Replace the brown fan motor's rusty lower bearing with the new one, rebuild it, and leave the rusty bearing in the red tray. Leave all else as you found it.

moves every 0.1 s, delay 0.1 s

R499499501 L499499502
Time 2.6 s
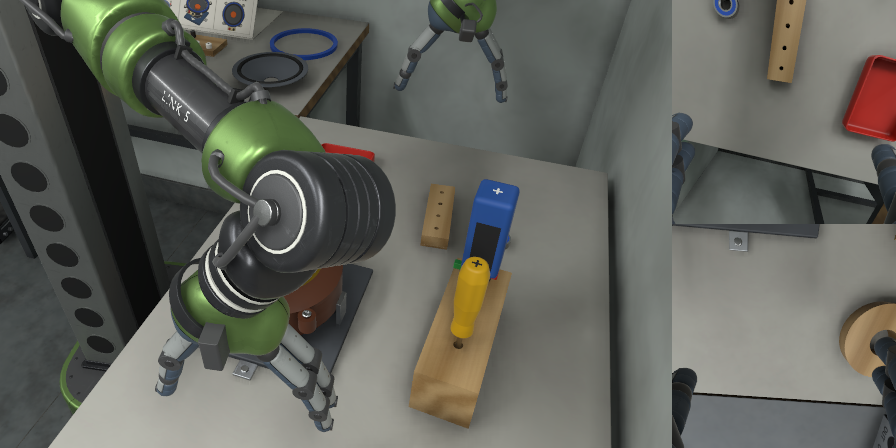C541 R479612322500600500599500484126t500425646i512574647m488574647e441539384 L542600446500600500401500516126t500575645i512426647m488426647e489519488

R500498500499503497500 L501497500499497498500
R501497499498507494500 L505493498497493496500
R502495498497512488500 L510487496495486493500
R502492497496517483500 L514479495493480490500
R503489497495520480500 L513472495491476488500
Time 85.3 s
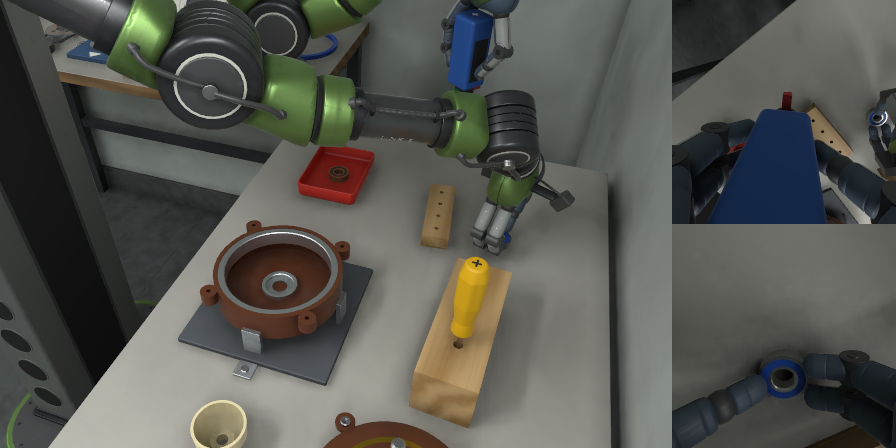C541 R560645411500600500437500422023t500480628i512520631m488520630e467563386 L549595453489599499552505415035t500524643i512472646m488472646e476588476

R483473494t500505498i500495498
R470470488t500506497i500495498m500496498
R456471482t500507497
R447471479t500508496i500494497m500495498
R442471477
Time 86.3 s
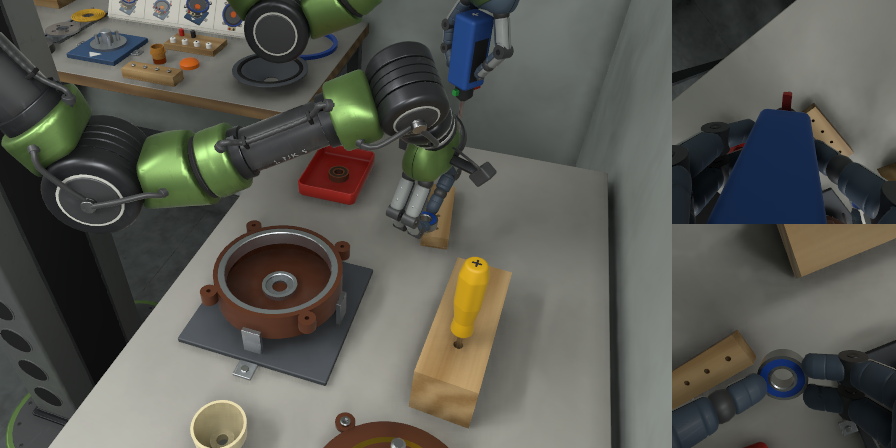C541 R526625397501600500437501422022t500480629i512520631m488519631e434592379 L549595453489599499552505415035t500524643i512472646m488472646e476588476

R434490474t500511493i500491496m500492496
R433495474
R433500474t500512493i500490496m500491496
R433503473
R435506475t500513492i500489495m500490495
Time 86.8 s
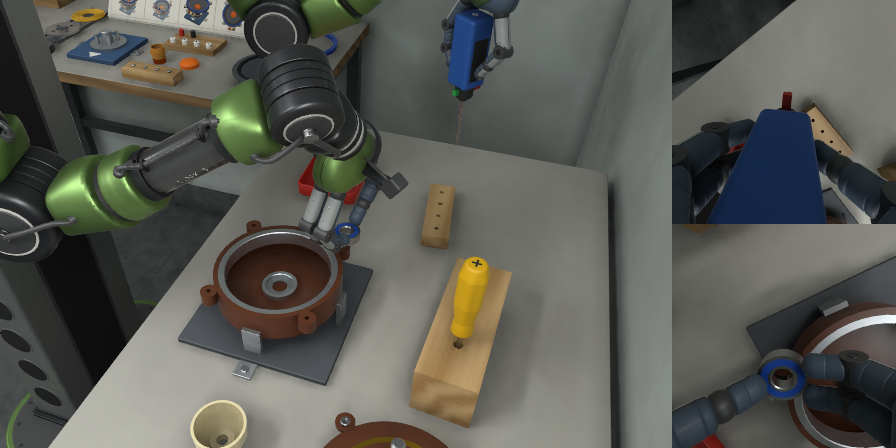C541 R500622386501600500437501422022t500480628i512520631m488520631e411600375 L549595453489599499552505415035t500524643i512472646m488472646e476588476

R444513478
R456521483
R473528490t500515492i500488495m500489495
R487529495
R495521498t500516491i500487494m500488494
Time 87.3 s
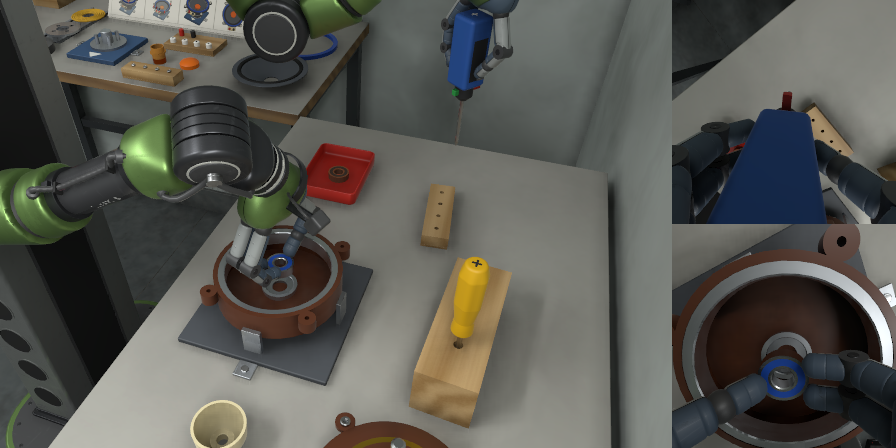C541 R481629379501600500437501422022t500480628i512520631m488520631e390603376 L549595453489599499552505415035t500524643i512472646m488472646e476588476

hold
R499503500t500516490i500486493m500487493
hold
Rt500517489i500485492m500486493
hold
Rt500518488i500484492m500485492
hold
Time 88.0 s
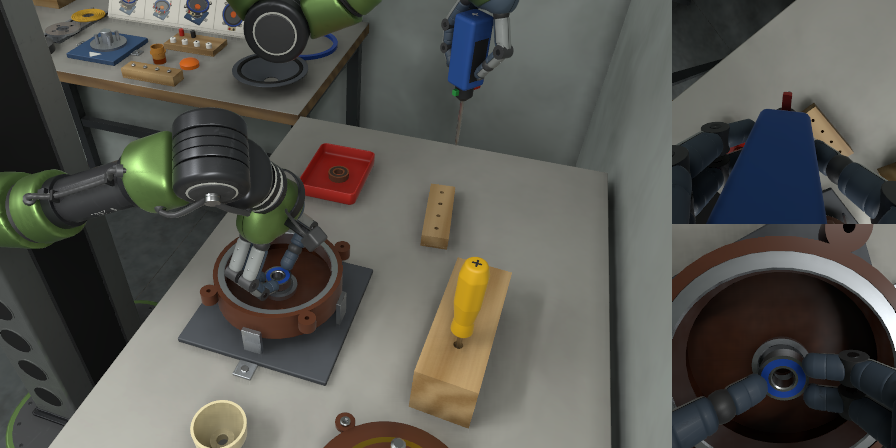C541 R480633379500600500437500422022t500481628i512520631m488520631e387603376 L549595453489599499552505415035t500524643i512472646m488472646e476588476

R500500500
Rt500519487i500483491m500484492
hold
Rt500520486i500482490m500483491
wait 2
R499499500502500499500t500521485i500481490m500482490
R499500501503500498500
R499500501503500498500t500522484i500480489
R499500500502500498500
Rt500523483m500481489
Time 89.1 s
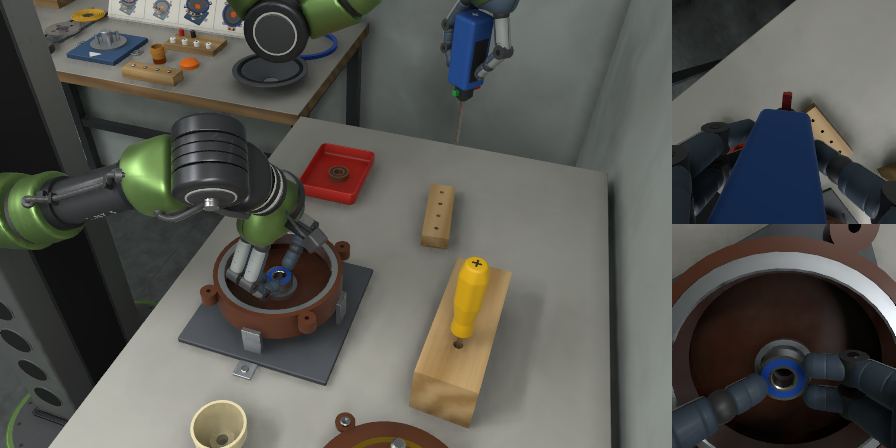C541 R481634379502600502437503422022t500481628i512520631m488520631e387603376 L549595453489599499552505415035t500524643i512472646m488472646e476588476

hold
R499499500i500479488m500480489
Rt500524482
hold
Rt500525481i500478487m500479488
R498501500
R498503500
R499506500t500526480i500477486m500478487
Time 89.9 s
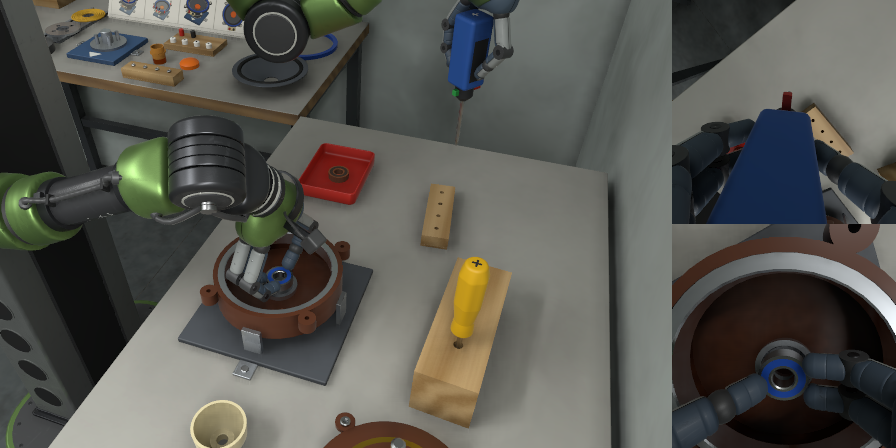C541 R481634379503600503437504422022t500481628i512520631m488520631e386603377 L549595453489599499552505415035t500524643i512472646m488472646e476588476

R499508500
R499508500
R499510500
R499512500
R499513500
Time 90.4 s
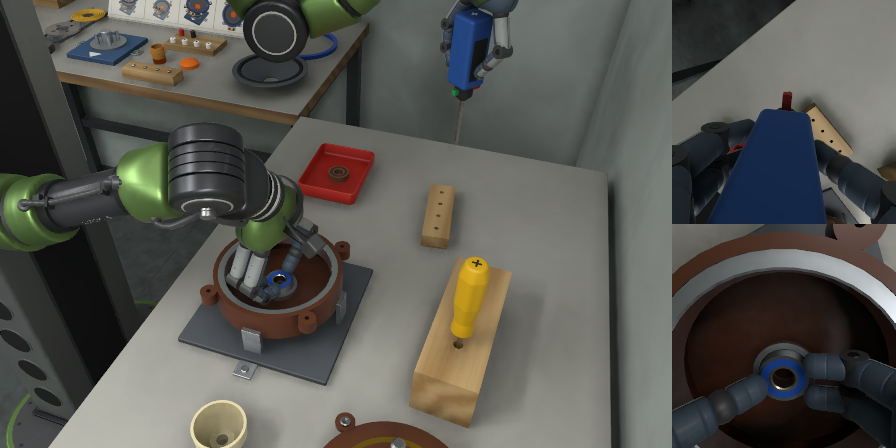C541 R481635379503600503437505422022t500481628i512520631m488520631e385602377 L549595453489599499552505415035t500524643i512472646m488472646e476588476

R499513500
R499514500
R499515500
hold
R498515500
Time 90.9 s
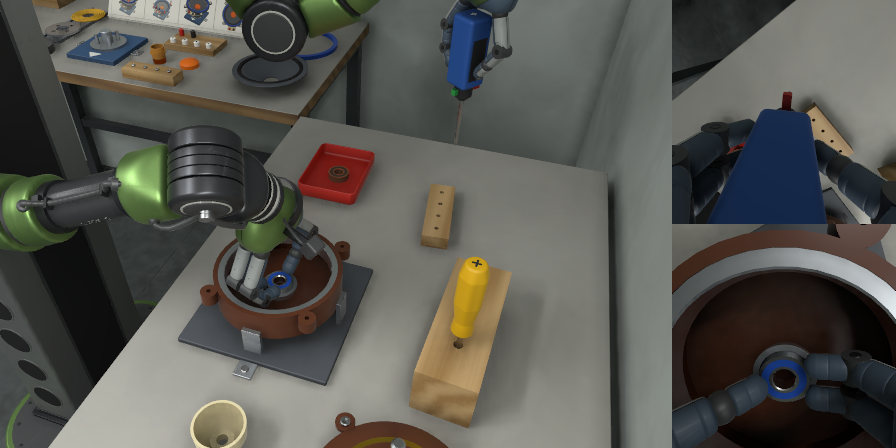C541 R481636379504600503437505422023t500481627i512521630m488521629e385602377 L549595453489599499552505415035t500524643i512472646m488472646e476588476

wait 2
R498508500t500514492i500487495m500487495
R498501500t500500501i500499500m500499500
R498499500t500499500i500501500m500501500
Rt500497500i500503500m500503500
Rt500495500i500504500m500504500
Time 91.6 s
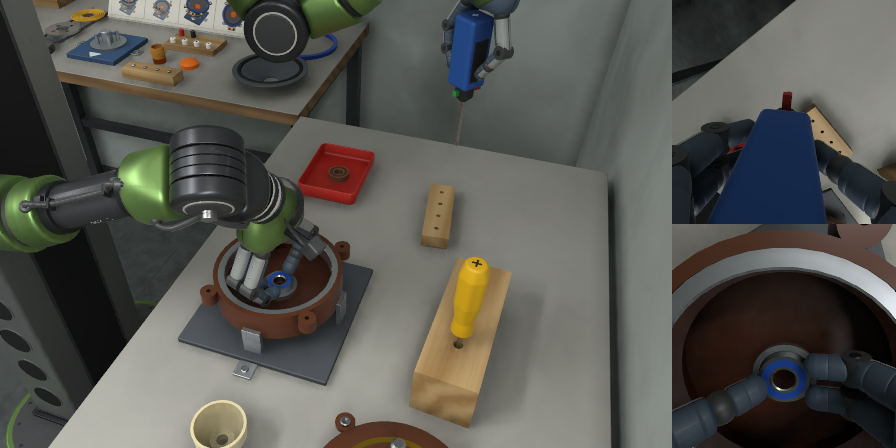C541 R481636379503600503437505422023t500481627i512521630m488521630e385603377 L549595453489599499552505415035t500524643i512472646m488472646e476588476

R498496500t500490501i500508500m500508500
R498486500t500490502i500508501m500508501
R499475499
R501465494498499496500i500503500
R503462488497497493500
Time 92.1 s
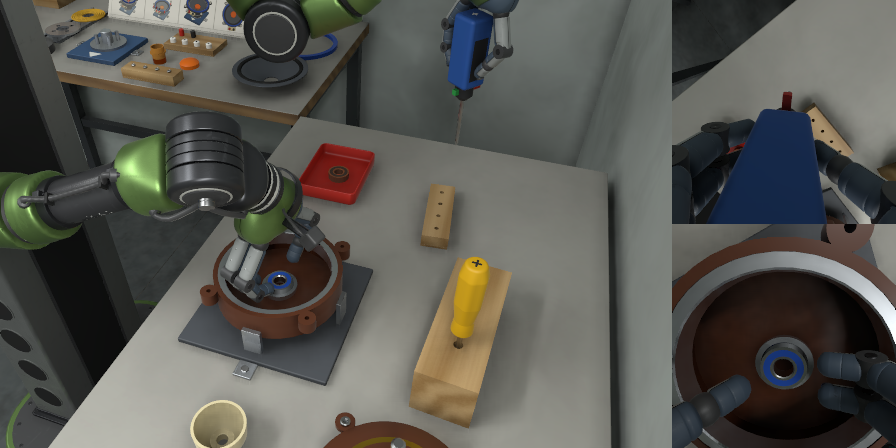C541 R481631379503600503437504422044t500469629i512530631m488530630e386603377 L549595453489599499552505415035t500524643i512472646m488472646e476588476

R505467480494495487500m500501500
R507477474493494483500
R508485469492493480500
R509488467491493479500
R509489467491493479500
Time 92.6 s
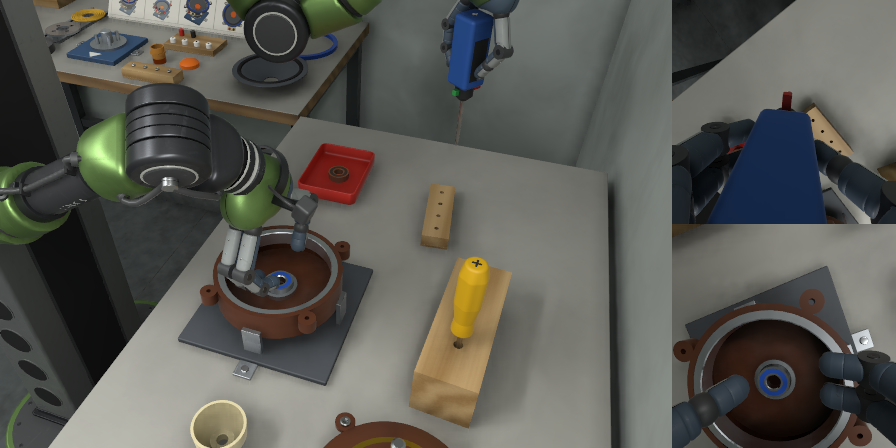C541 R484620369524597496445510417045t500469629i512531630m488531631e385603377 L549595453489599499552505415035t500524643i512472646m488472646e476588476

R509490467490493479500
R509491467490493479500
R509492467490492479500
R509494466491492478500
R509495466491492478500
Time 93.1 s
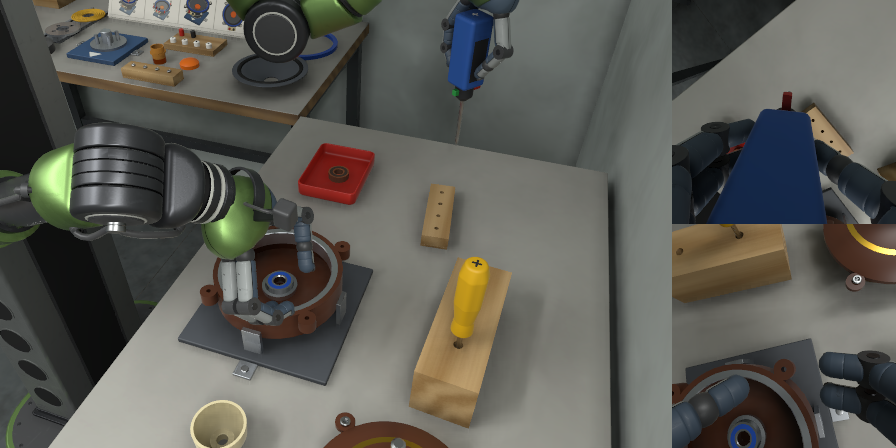C541 R489616356552585488458513410045t500469629i512531630m488531631e380602381 L549595453489599499552505415035t500524643i512472646m488472646e476588476

R509497466491493478500
R510497466491493479500
R510499466491493479500
R510500466490493479500
R509502466490493478500
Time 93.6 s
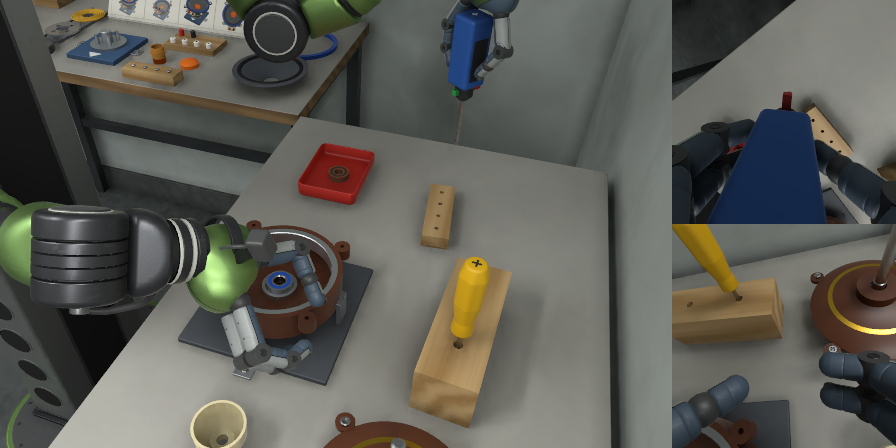C541 R494615342576564486472513405045t500469629i512531630m488531631e380602384 L549595453489599499552505415035t500524643i512472646m488472646e476588476

R509502466490493478500
R510503466491493478500
R510503466491493479500
R510504466491493479500
R509504467491493480500
